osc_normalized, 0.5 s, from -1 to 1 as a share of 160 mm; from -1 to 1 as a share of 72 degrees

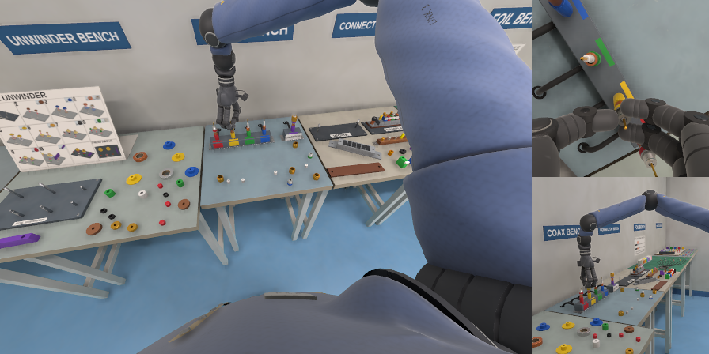R 840 10 100, -7 5 -100, -84 54 9, 0, tips 0 -13 157, 15 9 159, -15 9 159. Base. Camera 132 -17 566, 63 -12 -77, -18 -98 0

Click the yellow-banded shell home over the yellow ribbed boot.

[0.000, 0.004, -0.095, 0.000, 0.000, 0.000, 1.00, 0.000, 0.000, 0.000, 0.000, -0.007, 0.001, 0.000, -0.007, 0.002, 0.000, 0.000, 0.000]
